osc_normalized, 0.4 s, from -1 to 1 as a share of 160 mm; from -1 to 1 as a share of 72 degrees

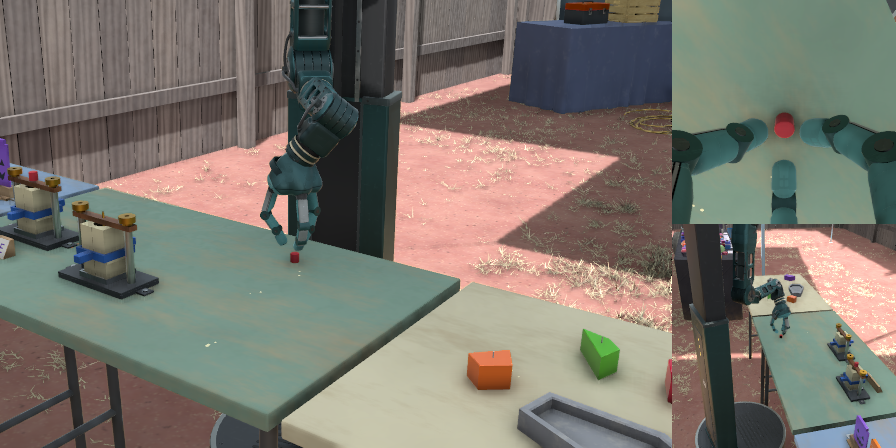R 276 39 46, 0 0 -100, -15 99 0, 28, tips 0 -22 153, 19 11 152, -19 11 152. Base. Camera 1579 559 555, -90 -30 -32, -33 95 2

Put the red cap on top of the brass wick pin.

[-0.001, -0.001, -0.097, 0.001, 0.006, 0.000, 0.62, 0.000, 0.000, 0.000, 0.000, 0.000, 0.000, 0.000, 0.000, 0.000, 0.000, 0.000, 0.000]
